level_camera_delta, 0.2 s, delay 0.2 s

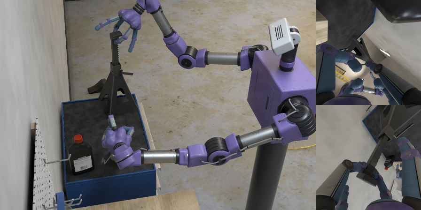R -223 1034 1896, -64 71 -29, 42 0 -91, 17, tips 0 -19 179, 116 0 177, 7 17 178, -116 0 177. L -230 1314 1523, -33 17 93, -94 1 -34, 15, tips 0 0 179, 34 0 132, 0 -34 132, -34 0 132. Camera 1508, 0 61 79, 100 0 0

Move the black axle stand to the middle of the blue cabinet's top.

R501490486501505501485t500525483i500500500m493464473r500500500 L501499499500500500501t500501500i500500500m500500500r500500500
